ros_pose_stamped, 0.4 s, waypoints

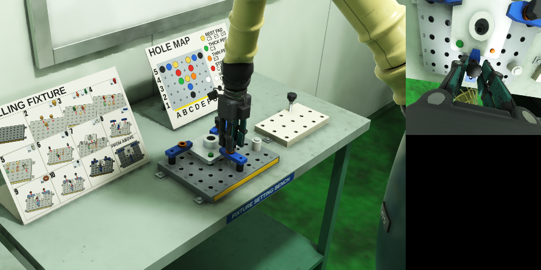R 498 -501 109, 0 0 -100, -72 -70 0, 30. Camera 488 776 913, 6 -85 -53, -100 -9 3
pose: {position: {x: 0.4976, y: -0.5012, z: 0.1091}, orientation: {x: 0.922, y: -0.388, z: 0.003, w: 0.001}}
gripper: {position: 0.0297}

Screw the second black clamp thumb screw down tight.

pose: {position: {x: 0.4982, y: -0.5010, z: 0.1090}, orientation: {x: 0.662, y: -0.749, z: 0.002, w: 0.001}}
gripper: {position: 0.0004}
